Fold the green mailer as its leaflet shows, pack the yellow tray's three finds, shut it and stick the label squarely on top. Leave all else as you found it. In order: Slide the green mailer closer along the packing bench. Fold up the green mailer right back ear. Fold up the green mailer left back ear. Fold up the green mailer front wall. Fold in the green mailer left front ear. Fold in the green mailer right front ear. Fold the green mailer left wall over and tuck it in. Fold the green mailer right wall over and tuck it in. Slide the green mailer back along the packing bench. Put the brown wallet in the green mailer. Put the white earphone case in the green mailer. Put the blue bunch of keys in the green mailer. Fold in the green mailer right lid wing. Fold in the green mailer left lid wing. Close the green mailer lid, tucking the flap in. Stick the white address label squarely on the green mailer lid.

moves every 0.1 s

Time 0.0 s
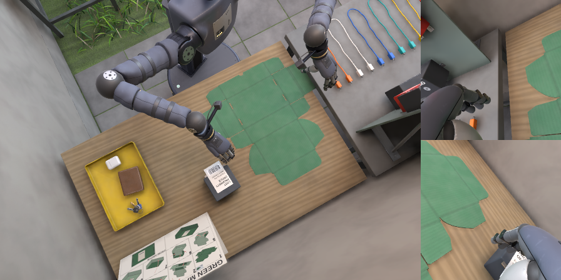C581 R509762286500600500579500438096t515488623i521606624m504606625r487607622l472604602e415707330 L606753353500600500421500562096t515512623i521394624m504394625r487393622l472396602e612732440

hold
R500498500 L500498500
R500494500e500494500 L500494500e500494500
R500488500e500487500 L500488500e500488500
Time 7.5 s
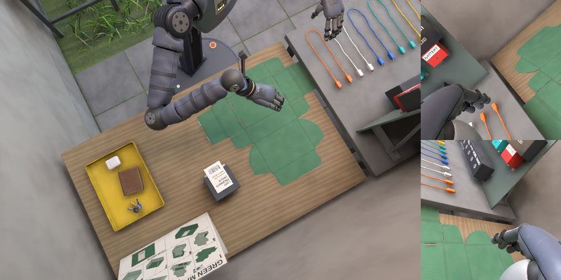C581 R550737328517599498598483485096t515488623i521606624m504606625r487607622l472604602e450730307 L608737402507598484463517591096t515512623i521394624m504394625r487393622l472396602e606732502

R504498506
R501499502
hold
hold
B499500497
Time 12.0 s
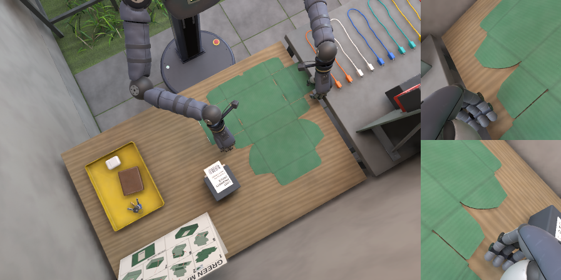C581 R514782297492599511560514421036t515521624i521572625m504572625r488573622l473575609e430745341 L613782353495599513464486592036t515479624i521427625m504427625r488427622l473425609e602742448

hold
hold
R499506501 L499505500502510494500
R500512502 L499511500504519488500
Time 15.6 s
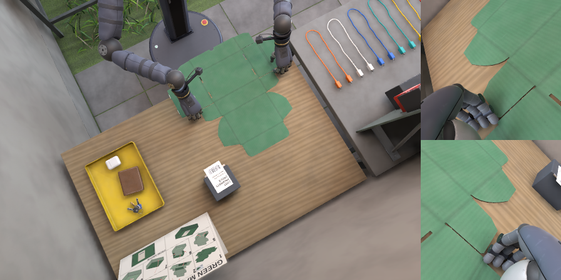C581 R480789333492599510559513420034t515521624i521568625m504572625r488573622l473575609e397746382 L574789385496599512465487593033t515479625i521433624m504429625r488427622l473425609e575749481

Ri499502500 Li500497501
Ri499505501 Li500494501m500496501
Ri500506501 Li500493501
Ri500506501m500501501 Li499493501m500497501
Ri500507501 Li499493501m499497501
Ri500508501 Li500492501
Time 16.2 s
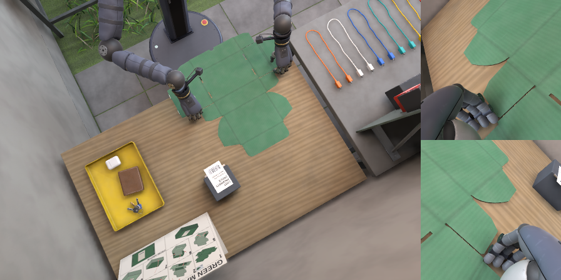C581 R480789333492599511559513421034t515521624i521569625m504572625r488573622l473575609e397746382 L574789385496599512465487593034t515479625i520431625m504428625r488427622l473425609e575749481

Rm500502501 Li500492501m499497501
R501501499500500500500i500508501 L501501499500500500500i500492501
R500498494 L505500499m500497501
R499495488500499500500i501506500 L511498499501498501500
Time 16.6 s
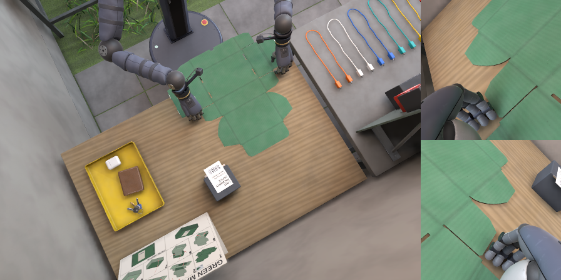C581 R480788331492599510559513421039t515521624i521576626m504574626r488573622l473575609e397746382 L575789385496599512465487593039t515479625i521425625m503425626r488427622l473425609e575749481

R498485488i501502500m500499500 L512489500m501501500
R499474493500499500500i500497499m500499499 L507476501t500502500m501501500r500499500l500498500
R499475496499494496500i500495500 L491476505499507500500t500510500i500494500m500492500r500490500l500491500
R502486497496487490500 L471489510498519501500t500514500i500490500m500487500r500487500l501489500
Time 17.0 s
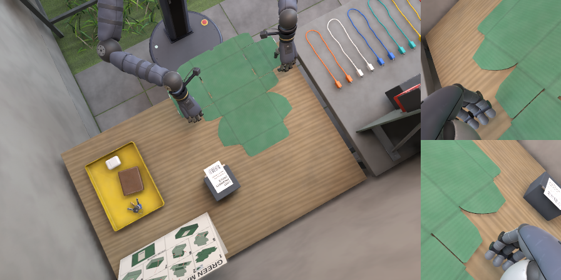C581 R480780328496600509565509425037t515521624i521574625m504572625r488573622l473575609e397743380 L575781386496599512471487595050t515485625i521419626m504421626r488421622l472419609e577746481

R503497496494482486500i500498500 L458500514498527501500r500489500
R504499495494481485500 L456502515497529501500
R504499495494481484500 L456503514496528502500i500499500
R504498495494481484500 L457503515496528502500
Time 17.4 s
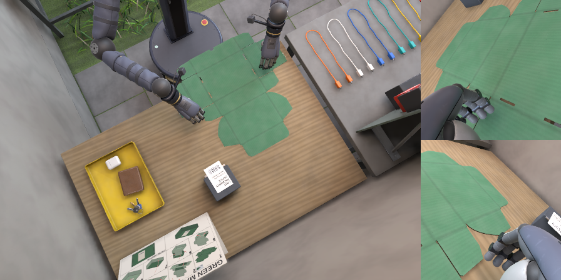C581 R483779326517599502583487446036t515521624i521572625m504573625r488573622l473575609e390744383 L556782392498600508512492599065t515493625i521413626m504413626r488413622l473413609e577748487

R504499495494481484500 L456502515497529502500
R504499495494481485500 L456502515497529501500
R504500494493480485500 L456503515497529502500
R504500494493480484500 L457503515497528502500
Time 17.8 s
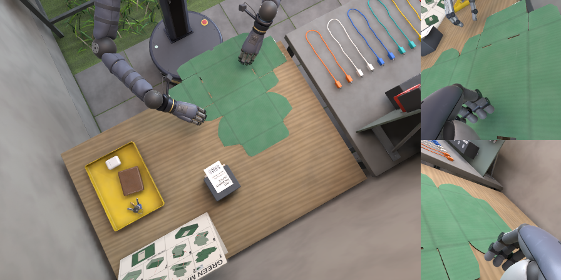C581 R485778324538593501589464473036t515521624i521572625m504573625r488573622l473575609e390747384 L537783398499600504552497585065t515493624i521413626m504413626r488413622l473413609e577749489

R505500494494481484500 L457502514497528502500
R505500494494481484500 L456502514496529502500
R506503495493481485500 L464507512497524501500
R507507495493481486500 L477515508498515501500
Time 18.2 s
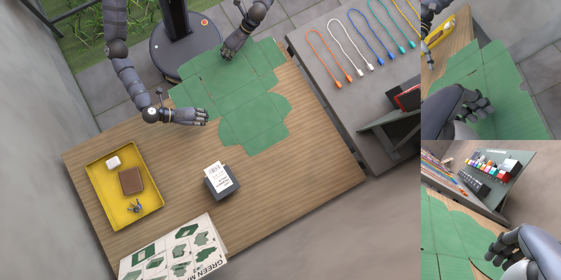C581 R488779321557582506582443501036t515521624i521572625m504573625r488573622l473575609e401750384 L521785403499600499580501560065t515493624i521413626m504413626r488413622l473413609e574751487

R509512498495485489500 L489519504499508501500
R509518501497491493500 L497521502
R511517505498496497500 L500516501
R515509508 L500509501
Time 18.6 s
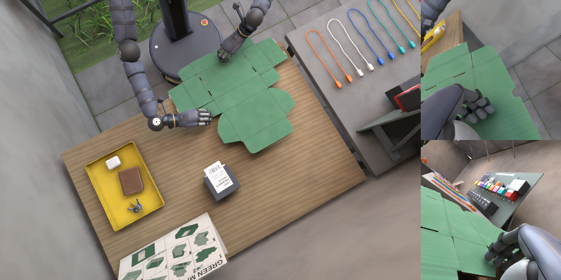C581 R493784322564576510575435513036t515521624i521572625m504573625r488573622l473575609e415747381 L519792404498600498583503556065t515493624i521413626m504413625r488413622l473413609e572754488

R514501508
R510498506
R505497503 Lm500499500
hold
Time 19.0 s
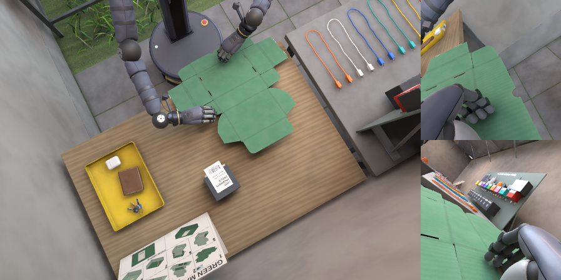C581 R497784325564577510575436514036t515521624i521572625m504573625r488573622l473575609e415749382 L519792404498600498582503556065t515493624i521413626m504414625r488413622l473413609e572754488

Rm500500501
Lr500499500
hold
L501493499
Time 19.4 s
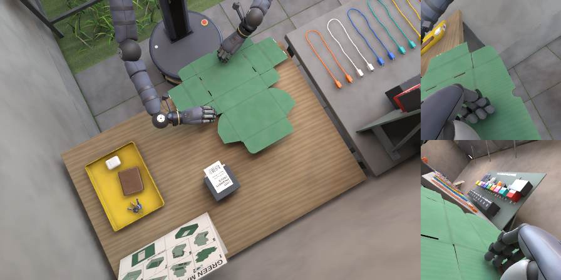C581 R497784325564577510575436513036t515521624i521572625m504573626r488573622l473575609e415750382 L519792404498600498582503556065t515493624i521413626m504413625r488413622l473413609e572754488

Rm500500499 L502479496
L509473478
L517478454
L514489434
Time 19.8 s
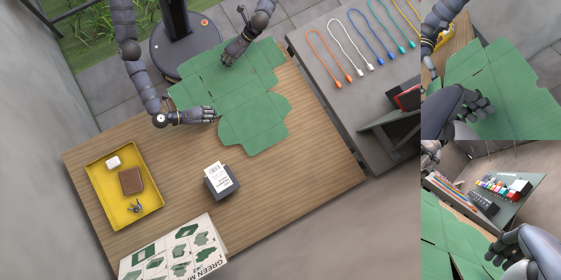C581 R496783325564577510575436513037t515521624i521572625m504573625r488573622l473575609e415750382 L523783394498600499582503557065t515493624i521413626m504413625r488412622l473413609e572751478

Rt500501500 L503501423
L501511431
L509518450
R502495502500499502500 L512522472
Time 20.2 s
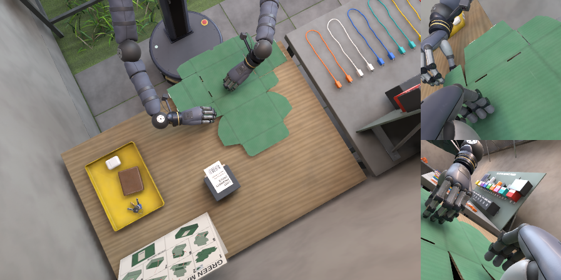C581 R496784325563577510576436513036t515521624i521572625m504573625r488573622l473575609e415750382 L526788365497600500583502556065t515493624i521413626m504413625r488412622l473413609e561746455

R507488505500498505500 L508522489
R515480508499496508500 L503518499
R523478511498494511500 Lt496498500
R531481513498493513500 Lt495498500
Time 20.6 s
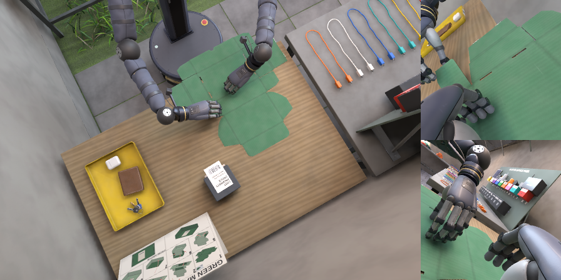C581 R503775329552584512582446520037t514520624i521572625m504573625r488573622l473575609e416746380 L526789363499600499582501557068t518496624i521413626m504413625r488412622l473413609e559745452

R535487516497493514500e516484490 Lt495497500
R536497517497494512500t501502500e521486492 Lt494496500
R535506516498494509500 L504518502500500501500t494496501
R531513514499496506500 Lt493495501
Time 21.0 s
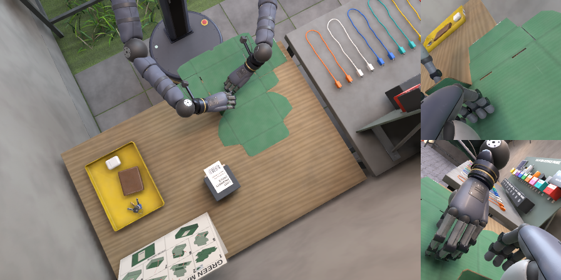C581 R516775337537592513587461530036t515521625i521572625m504573625r488573622l473575609e425741377 L526789364499600499582501557068t518495624i521413626m504413625r488412622l473413609e559746452

R526518511
R519522508 Lt492495500i501501499m500501500
R514522505 Lt496494500i500501500l499497500
R510519502500500500500 Lt497490500i500503500m500502500
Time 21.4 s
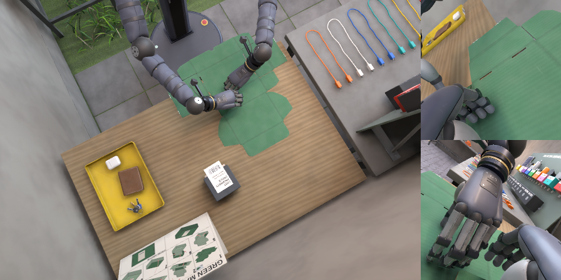C581 R523782341536593513587462530036t515521625i521572625m504573625r488573622l473575609e432742380 L526789364500600499582501557067t518495624i521413625m504412625r488412622l473411609e559745452

R507515501 Lt498489500i500503500m500503500
R503511499 Lt498491500
Lt497493500i500502500m500502500
L502518501t497495500m500501500
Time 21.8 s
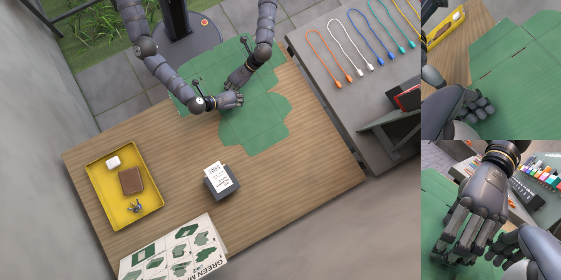C581 R524785341536593512588462531035t515523624i521572625m504573625r488573622l473575609e433743381 L527789364500600499582501557065t518494624i521415625m504414625r488412622l472410609e559745452

Lt497496500i500501500
Rt500499500
Rt500498500 Lt497497500i500499500m500499500
Lm500499501
Lt497497501
R500497497
R497485495t500497500
R489472490t500498500
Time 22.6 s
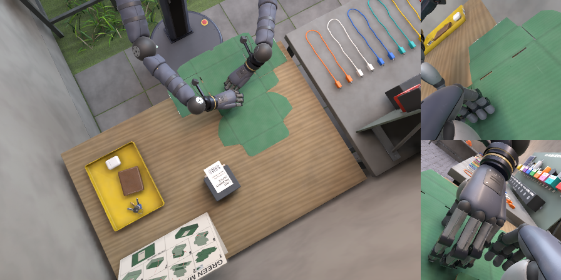C581 R523782341535593512588462531036t515521624i521572625m504573625r488573622l473575609e432742380 L527789363499600499582501557066t518495624i521414625m504415625r488412622l472410609e559745452

R480465486
R478467485501501499500
R481474486502503497500t500501500e478494493
R488485490502503497500 Lt497497500
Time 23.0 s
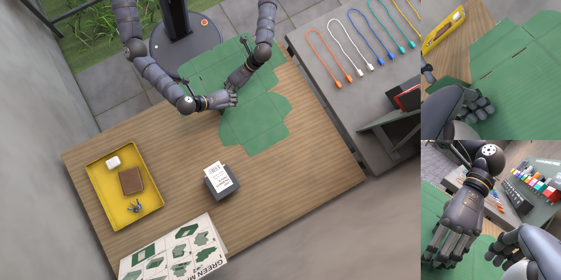C581 R515768336538592512587460528037t515520624i521572625m504573625r488573622l473575609e423739376 L527789363500600499582501557066t518495624i521414625m504415625r488412622l472410609e559745452

R495495494
hold
hold
hold
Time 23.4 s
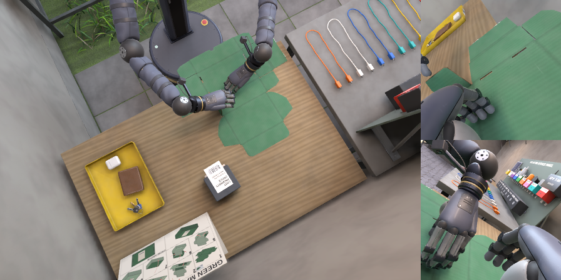C581 R513766335539591512587459527036t515521624i521572625m504573625r488573622l473575609e421739376 L527789363499600499582501557066t518495624i521414625m504415625r488412622l472410609e559746452

hold
R502503497
R503504496
R503504496
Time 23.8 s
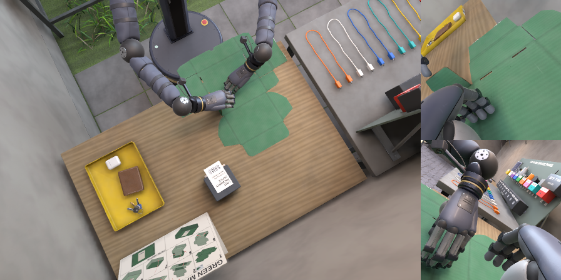C581 R513766335539591512587459527036t515521624i521572625m504573625r488573622l473575609e422739376 L527789363499600499582501557066t518495624i521414625m504415625r488412622l472410609e559746452

hold
hold
R496502520496497509500t500497500i500504500m500503500r500503500l500503500 L503494502
R490503542493494519500t500488500i500512500m500512500r500512500l500512500 L507474502499500502500t497493500i500502500m500501500r500508500l500507500
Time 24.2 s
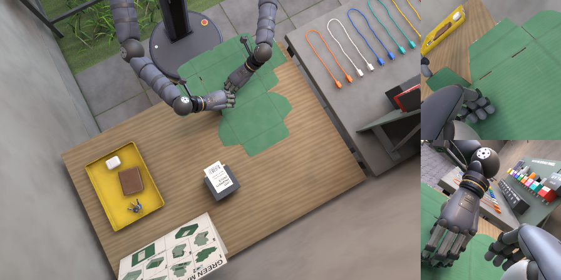C581 R513767337535593511588464529038t515520624i521573625m504573625r488574622l472576609e420739376 L527788364500600500582500557065t517493624i521414625m504414625r488412622l472410609e559745452

R486503555492493522500t500486500i500513500m500514500r500513500 L523471504494497507500t499485499i500507500m500505499l500508500
R484503557493493521500l501507500 L541485510490494512500t501475497i500513500m500508499
R484509555494495516500i500504500r500504500 L552497513488493514500t499499500i500503500m500502500l500501500
R484517550497497509500 L555499511487493515500t499500501i500505500m500504501r500505500l500505500e516509533
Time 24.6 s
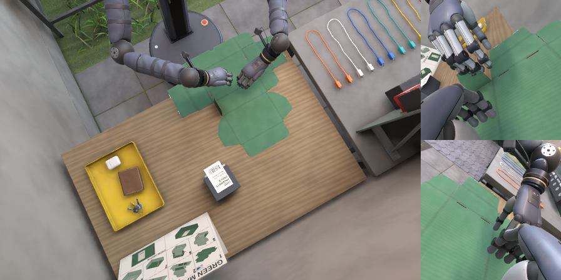C581 R505769360506600502592494540064t515507624i521586625m504587625r488587622l473587609e411740376 L541780366486598487577519561039t516475623i521423625m504420625r488420622l473418609e567747462

R482523548499498504500l500502500 L553499509487493514500i500504500m500504501r500505500
R480525547l499502500e471514513 L552499509487493514500r500505500
R480526547e471513514 L551499510488493514500m500505500r500503500l500503500
R482527544501500500500 L551501510488493514500t501492499i500504500m500503500r500502500l500502500
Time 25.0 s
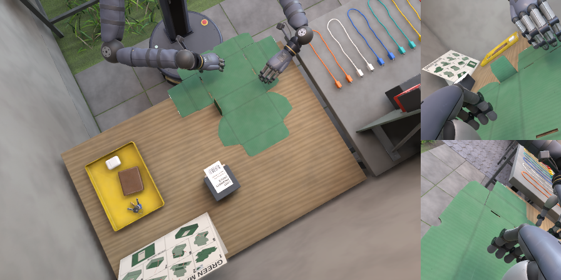C581 R497779380502600500591498541065t515506624i521587625m504587625r487587622l472589609e399746381 L563779370468589467564546562038t515479624i521427625m504425625r488426622l473424609e570750472

R489526529 L547504509489494512500t501482496i500509498m500505498
R495524514 L539508506490495511500t500502500i500499500m500501500
R498522504 L521515501494496507500
R499520501 L503521497497498503500i500495501
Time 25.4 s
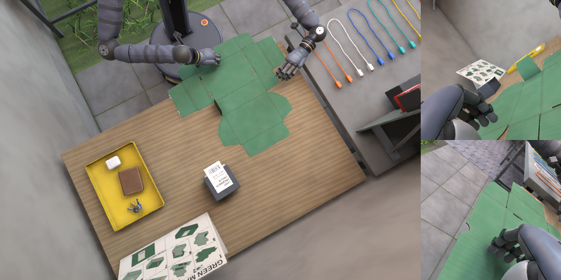C581 R494789389502600501591497541065t515506624i521587625m504587625r487587622l472589609e394750386 L579782372458577452550564559032t515475623i521429625m504427625r488427622l472425609e569749470

R500513500 L490516494t500504501
Rm500500501 L484505491
L486499492
Rr500501500 L491497495
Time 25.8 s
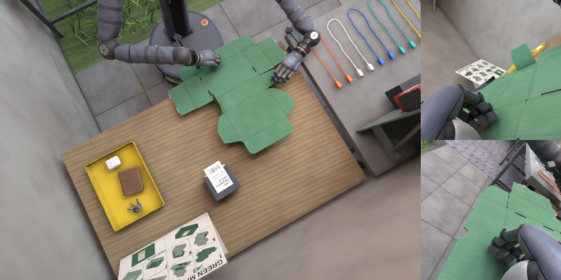C581 R494792389503600501591496541065t515506624i521587625m504587625r488587622l472589609e394751386 L574785369458576451549565558037t515479624i521428625m504427625r488427622l472425609e566751468

Lm500501500
hold
hold
R500489497
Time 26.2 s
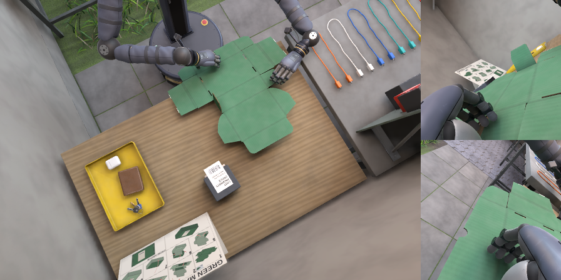C581 R494792389503600501591496541065t515506624i521587625m504587625r488587621l472589609e393751386 L573785368458576451550564558037t515479624i521428625m504427625r488427622l472425609e566752469

R504475492m500499501r500501500 L500500499
R521473473m500499500
R538482456
R556494453
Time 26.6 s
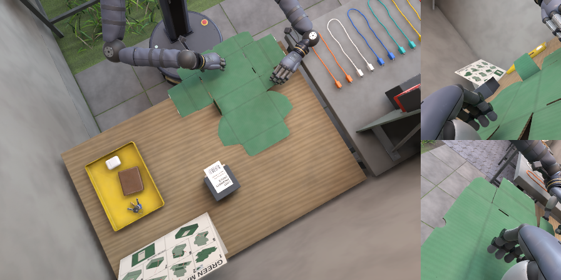C581 R502783378502600501591497541065t515506624i521587625m504586626r488588621l472589609e404747381 L573784368458576451550564558037t515479625i521428625m504428625r488427622l472425609e566752468

R564505460
R551515466
R530520469 L499498500
R512522480 L494491498502502498500
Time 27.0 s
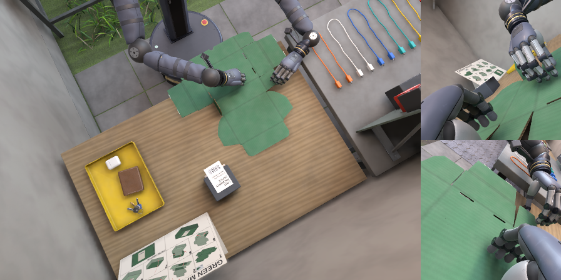C581 R523788363502600502591498541065t515506624i521587625m504586625r488588621l472589609e429744380 L573785368458576451549565558037t515479625i521428625m504428625r488427622l472425609e566752468

R502520492m500501500 L489483494505503495500
R498518498 L482477489508505493500
Rt496503501 L476478484510506492500
R497518498t496503501 L471483479510507490500e504483483
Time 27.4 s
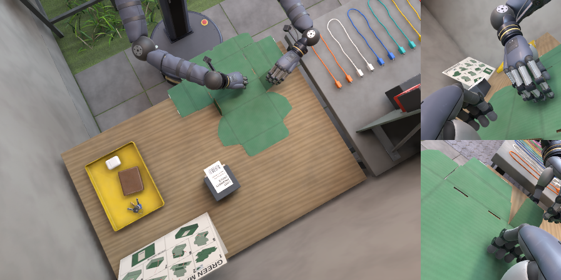C581 R524789361501600500591499541067t518504624i521587625m504586625r488588621l472589609e432743380 L567777366462583460557556560037t515480625i521428625m504428625r488427622l472425609e568748466

Rt495504501 L468491478510507490500t500498499
Rt495505501 L467501478508507492500
Rt494505501 L468509479505506494500
L473516482503503497500t501498500
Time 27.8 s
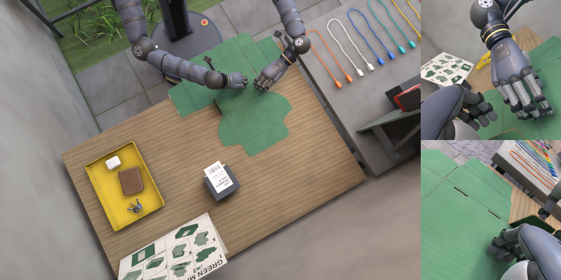C581 R524789361501600500591499541067t518505624i521587625m504586625r488588621l472589609e432743380 L552775358471592475571538559037t515479624i521428625m504428625r488427622l472425609e565743456

Rt493505500 L480520485
Rt493505500 L486522489
Rt496504500i500498500m500499500 L490521492
Rt497508500i500496500m500498500 L494518494
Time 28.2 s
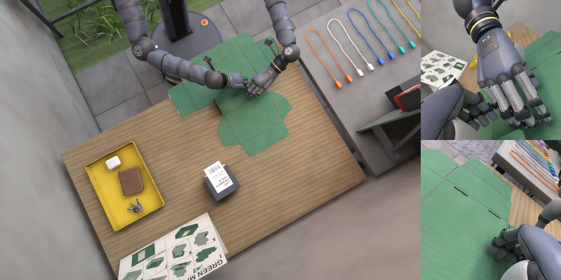C581 R524789361501600500591499541066t518505624i521587625m504587625r488588621l472589609e432743380 L545783354471593476571537559036t515478624i521428625m504428625r488427622l472425609e560744452

L497514496
Rt498507500i500497500m500499500 L500508497
Rt497506500i500499500 Lt500500501
Rt497505500
